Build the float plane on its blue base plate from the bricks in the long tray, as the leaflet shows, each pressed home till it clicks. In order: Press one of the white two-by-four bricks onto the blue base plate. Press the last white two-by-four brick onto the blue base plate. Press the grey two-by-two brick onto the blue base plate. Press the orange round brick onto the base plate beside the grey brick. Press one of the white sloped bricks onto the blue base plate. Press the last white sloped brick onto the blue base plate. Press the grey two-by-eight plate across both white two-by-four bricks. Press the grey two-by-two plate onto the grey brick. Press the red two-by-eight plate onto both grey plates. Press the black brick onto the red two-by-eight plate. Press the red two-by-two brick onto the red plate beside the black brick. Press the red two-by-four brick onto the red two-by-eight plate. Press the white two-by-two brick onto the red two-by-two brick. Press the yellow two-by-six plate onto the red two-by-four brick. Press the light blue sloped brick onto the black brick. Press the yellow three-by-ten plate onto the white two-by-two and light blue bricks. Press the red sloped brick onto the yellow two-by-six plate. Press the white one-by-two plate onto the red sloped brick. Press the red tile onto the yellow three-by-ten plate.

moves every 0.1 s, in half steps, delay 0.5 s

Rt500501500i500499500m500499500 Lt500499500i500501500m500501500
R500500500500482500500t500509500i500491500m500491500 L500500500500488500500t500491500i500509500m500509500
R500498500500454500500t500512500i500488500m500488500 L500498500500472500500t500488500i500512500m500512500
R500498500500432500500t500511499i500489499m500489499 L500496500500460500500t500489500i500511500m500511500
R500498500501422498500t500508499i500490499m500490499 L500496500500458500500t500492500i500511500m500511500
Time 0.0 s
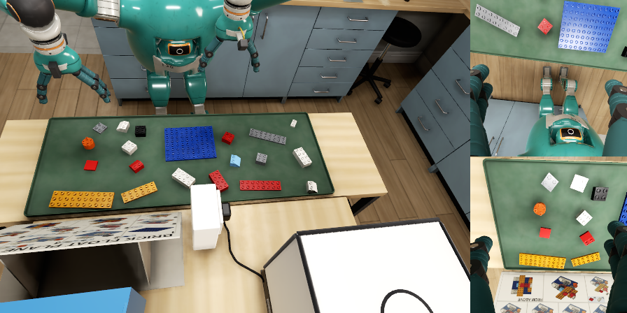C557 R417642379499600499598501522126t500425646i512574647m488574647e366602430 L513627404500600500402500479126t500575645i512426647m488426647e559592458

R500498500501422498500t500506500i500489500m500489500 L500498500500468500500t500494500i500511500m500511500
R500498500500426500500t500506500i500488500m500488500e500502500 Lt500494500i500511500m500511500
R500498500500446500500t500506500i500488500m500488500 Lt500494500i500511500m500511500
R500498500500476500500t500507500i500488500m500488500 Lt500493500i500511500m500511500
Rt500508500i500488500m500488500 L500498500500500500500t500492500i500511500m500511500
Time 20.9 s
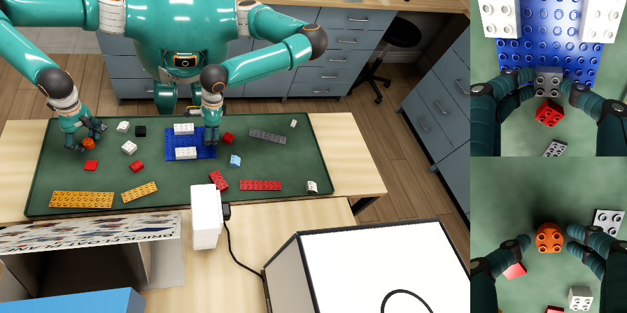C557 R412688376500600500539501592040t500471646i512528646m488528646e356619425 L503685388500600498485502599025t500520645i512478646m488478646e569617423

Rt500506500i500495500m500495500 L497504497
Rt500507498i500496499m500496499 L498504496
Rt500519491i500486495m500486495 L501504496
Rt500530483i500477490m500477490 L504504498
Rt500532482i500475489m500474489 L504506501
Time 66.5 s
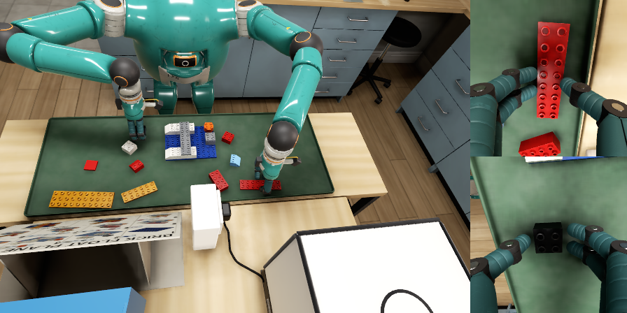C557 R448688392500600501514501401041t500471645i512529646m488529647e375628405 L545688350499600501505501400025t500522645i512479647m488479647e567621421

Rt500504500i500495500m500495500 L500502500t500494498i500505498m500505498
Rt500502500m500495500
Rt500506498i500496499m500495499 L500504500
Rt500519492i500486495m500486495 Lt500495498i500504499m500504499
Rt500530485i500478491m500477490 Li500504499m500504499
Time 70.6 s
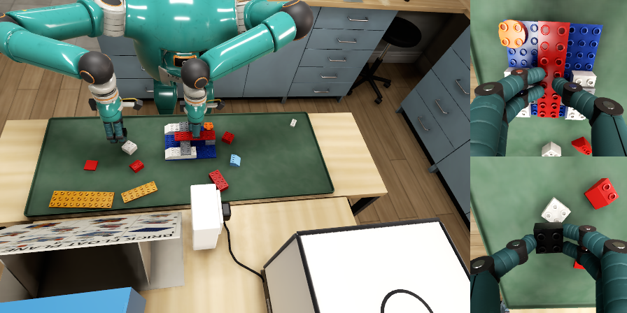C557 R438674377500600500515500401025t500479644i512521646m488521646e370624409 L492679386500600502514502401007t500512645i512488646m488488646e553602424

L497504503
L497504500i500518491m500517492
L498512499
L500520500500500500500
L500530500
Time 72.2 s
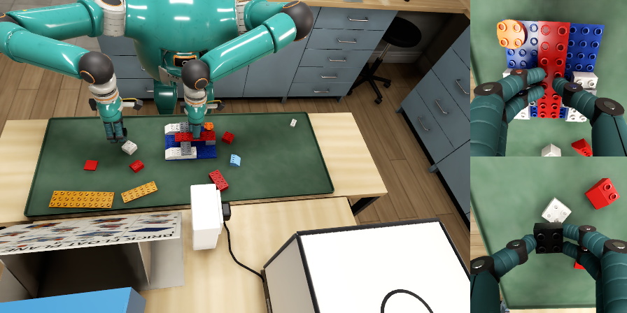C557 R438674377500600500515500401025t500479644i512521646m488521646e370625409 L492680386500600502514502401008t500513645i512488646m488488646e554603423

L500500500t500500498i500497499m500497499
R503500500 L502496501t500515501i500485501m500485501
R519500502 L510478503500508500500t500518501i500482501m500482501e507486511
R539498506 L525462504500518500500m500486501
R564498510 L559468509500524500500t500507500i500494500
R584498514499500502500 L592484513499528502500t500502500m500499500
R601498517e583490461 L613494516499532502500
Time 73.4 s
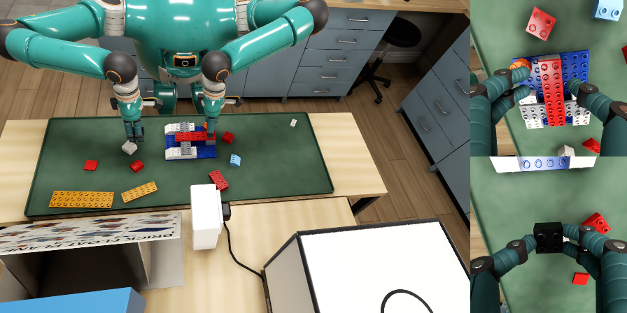C557 R456674380499600499515499401025t500479644i512521646m488521646e385623400 L510673389499600501491501400042t500530645i512471646m488471646e570602432

R530504504 L532498505498516499500
R509502502 L510500500
L498500499501502498500e497494500
Le494492498
hold
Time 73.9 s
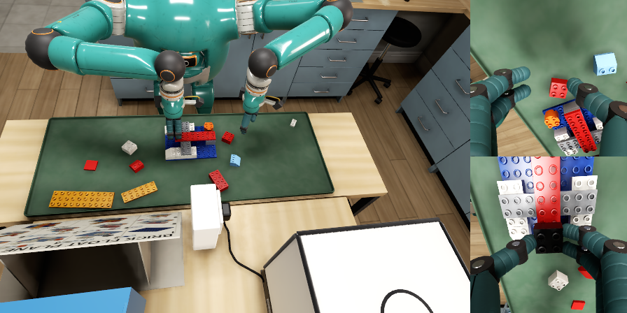C557 R479674384498600499515499401025t500479644i512521646m488521646e407622395 L535672393499600500462500407041t500529645i512471646m488472646e588607445

hold
R501510498
R500516497497498500500
R498514499
hold
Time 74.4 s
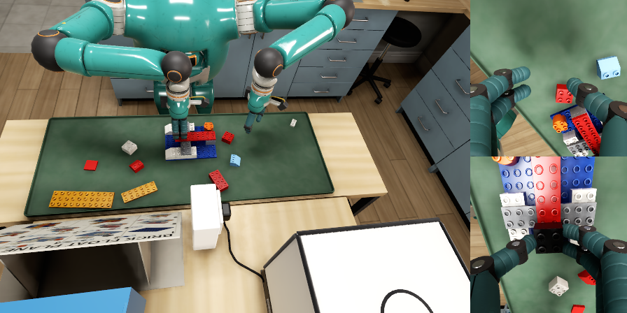C557 R480674384499600499515499401025t500479644i512521646m488521646e407622395 L536672393500600500459500409041t500529645i512471646m488472646e588606446

hold
hold
R503504500
R504508501
R500508503
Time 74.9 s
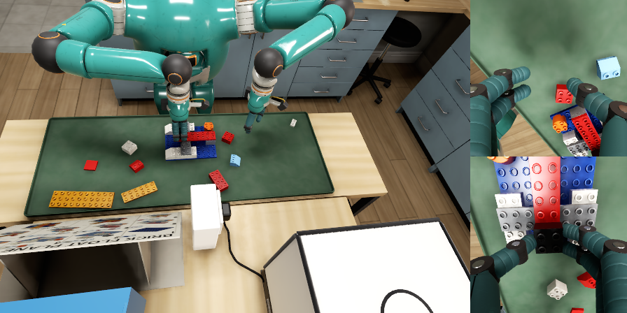C557 R480676384498600497516498401025t500479644i512521646m488521646e407623394 L536672393500600500459500409041t500529645i512471646m488472646e588606446

R497504503
R494504501
R494504498
R498504496
R503504497
R504504498
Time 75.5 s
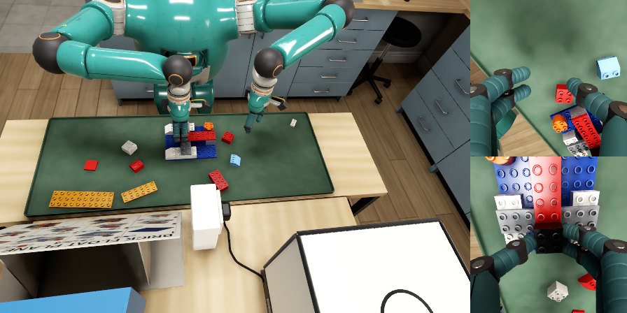C557 R481677384499600497516498401025t500479644i512521646m488521646e407624394 L536672393500600500459500409041t500529645i512471646m488472646e588606446

R503504500
R503510500
R500516500
R500524500
R500528500
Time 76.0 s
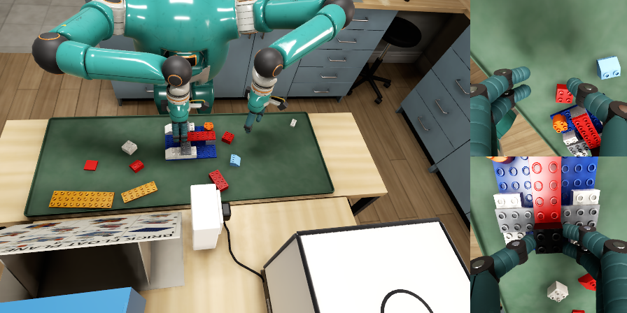C557 R480678384498600498516498401025t500479644i512521646m488521646e407624394 L536672393500600500459500409041t500529645i512471646m488472646e588606446

R500528500t500531484i500476490m500475490
R501526498
R501516498
R501504498
R501504498
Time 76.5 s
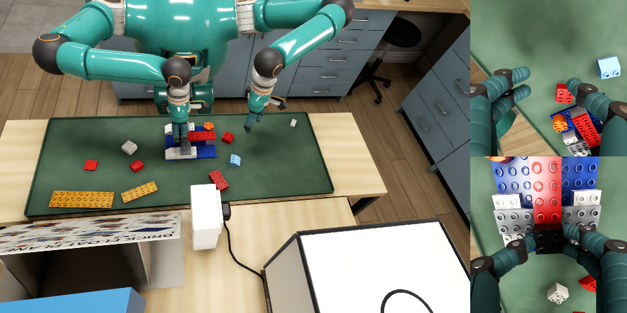C557 R480679384499600497516497401025t500479644i512521645m488521645e407625394 L536672393500600500459500409041t500529645i512471646m488472646e588606446

hold
hold
R501504498
Rt500524490i500481494m500481494
Rt500508497i500493498m500493498
R501502498t500499500i500501500m500501500
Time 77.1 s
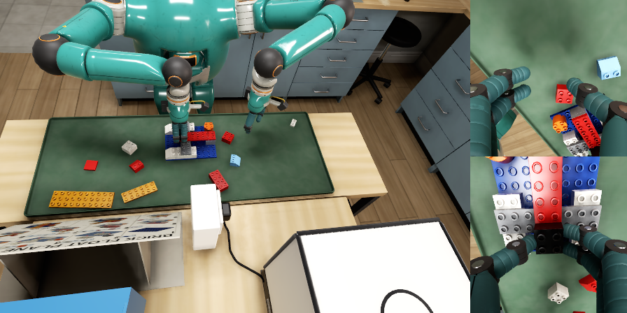C557 R480678384498600497516498401025t500479644i512521645m488521646e407625394 L536672393500600500459500409041t500529645i512471646m488472646e588606446

R501500498t500498500i500502500m500502500
R500496500t500498500i500503500m500503500 L498502499
R498474499500504500500t500498500i500503500m500503500 L488502498
R493454497500508500500t500498500 L475504496
R458456489500520500500m500502500e464476512 L465506495
R421474477503532500500t500497500i500502500m500502500e431480519 L463506496
R394496472503542500500t500497501 L457506493
R387516471501546498500t500497501i500502501m500502501 L455508492
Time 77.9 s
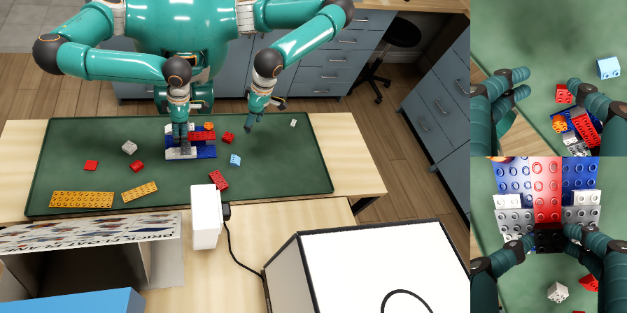C557 R480676384498600498515498401032t500476644i512525646m488525646e407624394 L535672393500600500459500409041t500529645i512471646m488472646e588606446

R392530472501548498500 L461514494
R403534474500546500500m500501500 L468518495
R424530480500542500500 L478522495
R443522485500536500500 L484522497
R471512492500522500500 L491514498
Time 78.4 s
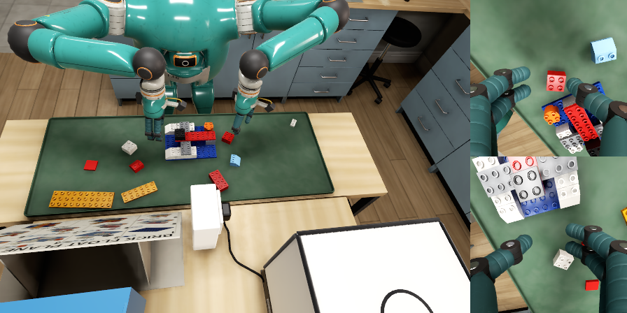C557 R460672379499600499485499401039t500472645i512527646m488527646e389621400 L525674391500600500459500409041t500529645i512471646m488472646e581605439

R491504498 L497504500500498500500
hold
R500500500
R500504500 L500504500
R503520505502504501500 L499522504500502500500e498500499
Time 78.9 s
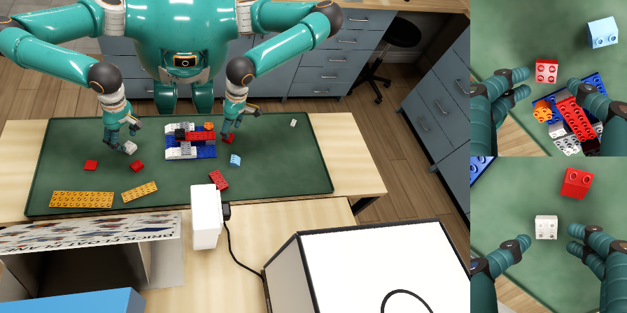C557 R441678374500600500452500412040t500471645i512528647m488528646e374625406 L519679390500600500459500409041t500529645i512471646m488472646e577606435

R507538511502506501500 L500540510500504500500
R507544508e500510497 L501544508
R503536503500502500500 L500538503
R500520500 L500522500
hold
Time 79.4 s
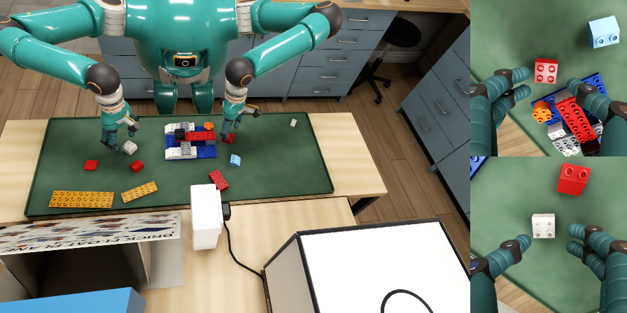C557 R441680374499600500451500413040t500471645i512528647m488528646e374625406 L519680391500600500460500409041t500529645i512471646m488472646e577606435

hold
hold
Rt500504500i500495500m500496500 L500502500500502500500t500495500i500505500m500504500
R501502498 L500502500502502501500
Rt500504500i500495500m500495500 Lt500495500m500504500
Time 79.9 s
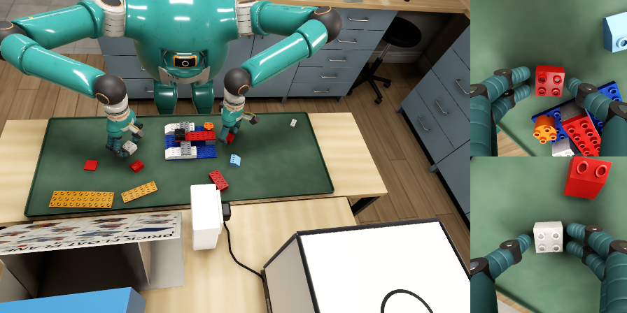C557 R442687375499600500449500414040t500471645i512528647m488528646e375627405 L519688392500600500458500409041t500529645i512471646m488472646e578609433

Rt500504500i500495500m500496500 Lt500495500i500505500m500504500
Rt500504500i500495500m500496500 Lt500495500m500504500
Rt500499500i500498500m500496500 Lt500501500i500501500m500504500
Rt500505498i500495498m500496499 Lt500494498i500504499m500504499
Rt500518493i500485495m500487496 Lt500481492i500514495m500513495
R500498500t500530486i500477491m500479492 L500496500t500469485i500523491m500522491
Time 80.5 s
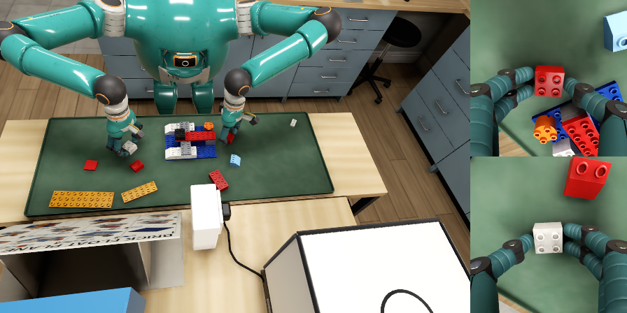C557 R442688375499600500449500414031t500475645i512523647m488524646e375628405 L519688392500600501458500409031t500524645i512476646m488476646e578609433

R499488502500494500500t500532484i500475489m500476490 L500482500t500468484i500525490m500524490
R499476502500486500500i500474489 L498462499i500526490m500525490
R496468502500480500500m500475490 L491438498500494500500
R492466501500474500500t500530485 L480424497500486500500
R482462503501464498500 L443436488500472500500e450462488
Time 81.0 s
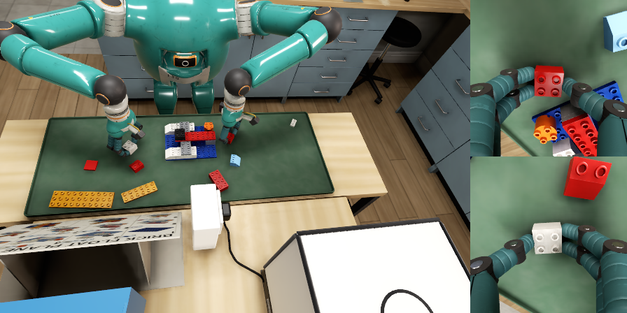C557 R442688375499600500449500414026t500478645i512521646m488521646e375628405 L519688392500600501458500409026t500521645i512478646m488478646e578609433

R476458504501456498500 L408458480500458500500
R473460504500452500500 L395476477498450499500
R478464505500454500500 L404484479498448499500
R481468505501456498500 L424494483500450500500
R483472505501460498500e486488514 L443502488499458502500
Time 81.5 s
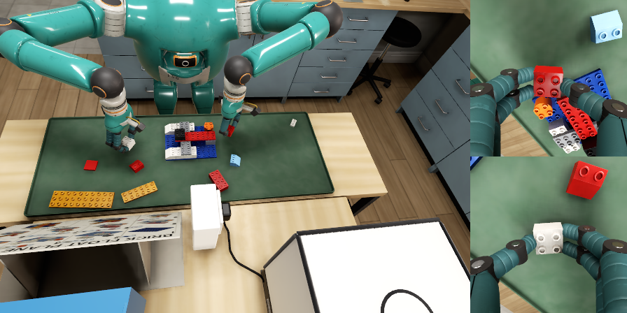C557 R441680375499600500465500406025t500479644i512521646m488521646e373625407 L516674391499600500465500406025t500520644i512478646m488478646e573603434

R490484502500474500500 L469504493499476502500
hold
L501500498500498500500
hold
hold
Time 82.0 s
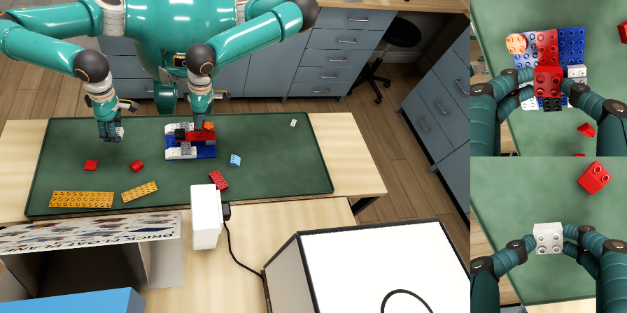C557 R435671377500600501506501400025t500479644i512521646m488521646e369623410 L492669386500600500509500400025t500520644i512478646m488478646e552598426

L498518499503502503500
L498534499507504503500
L498538499
L498528499
L499516502
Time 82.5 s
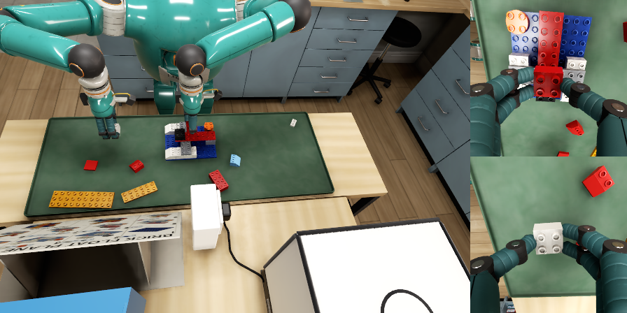C557 R434669377499600500514500401025t500479644i512521646m488521646e369622411 L489670385500600500516500401025t500520644i512478646m488478646e551598426

L499506502
hold
hold
L497504500498500499500
L494508501
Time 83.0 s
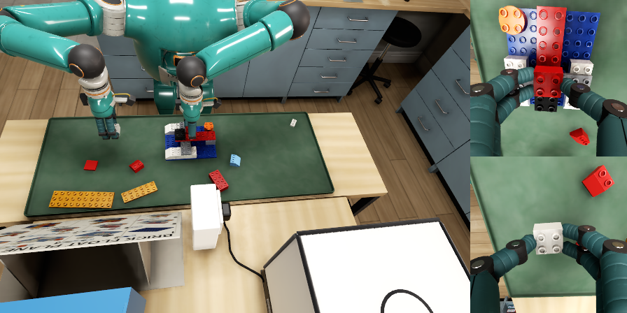C557 R434669377499600500514500401025t500479644i512521646m488521646e369622411 L489677385499600503514503401025t500520644i512478646m488478646e551602423

L496506499498500499500
L498504496
L498502499e495492503
L497502503e497494503
L499504502e500500500
